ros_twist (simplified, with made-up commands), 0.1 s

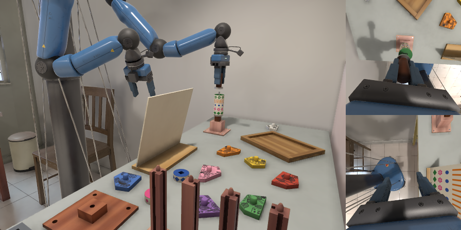R 304 -124 211, 12 40 -91, 96 -28 0, 69. L 620 74 247, -1 0 -100, -54 -84 0, 28. Base. Camera 527 -995 346, -11 96 -24, 99 12 0

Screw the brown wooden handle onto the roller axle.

right_twist: {linear: {x: 0.000, y: 0.000, z: 0.000}, angular: {x: 0.00, y: 0.00, z: 0.00}}
right_gripper: {position: 0.069}
left_twist: {linear: {x: 0.003, y: -0.014, z: -0.033}, angular: {x: -0.03, y: -0.03, z: 0.06}}
left_gripper: {position: 0.000}
cmd_vel: {linear: {x: 0.000, y: 0.000}, angular: {z: 0.00}}
